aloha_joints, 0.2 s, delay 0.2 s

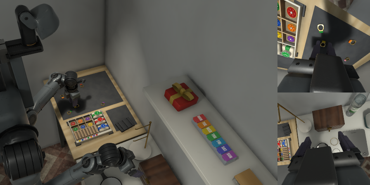R joints -7 -5 6 138 2 -95 -10, 441 -270 283, 59 0 -81, 0 -100 0, 94. L joints 2 -12 40 103 -63 -102 -145, 363 358 54, 0 2 -100, -23 97 2, 26. Torso joints 538. Base. Camera 86 -762 1382, 38 57 -73, 88 -46 10
[0.036, -0.208, 0.706, 1.795, -1.103, -1.789, -2.536, 0.28, -0.122, -0.092, 0.101, 2.417, 0.036, -1.664, -0.173, 1.00, 0.538, 0.000, 0.000, 0.000]

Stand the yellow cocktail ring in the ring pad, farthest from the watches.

[0.049, -0.200, 0.733, 1.756, -1.135, -1.773, -2.625, 0.28, -0.123, -0.092, 0.101, 2.417, 0.036, -1.664, -0.173, 1.00, 0.538, 0.000, 0.000, 0.000]
